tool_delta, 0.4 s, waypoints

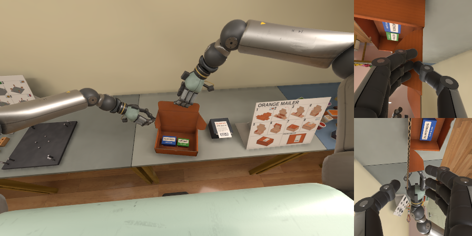R 15 433 420, -50 87 -2, 6 1 -100, 42, tips 0 -31 145, 23 29 147, 0 29 147, -23 29 146. L -141 587 410, 77 64 5, -6 -1 100, 0, tips 0 9 144, 23 -2 146, 0 -6 147, -23 -9 146. Base. Head -5 54. Camera 762, 0 81 58, 100 0 0

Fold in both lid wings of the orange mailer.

R480500520500501500501t500500500i500500499m500500500r500499500 L500500500t500499500i500500500m500503499r500499500 B500499500
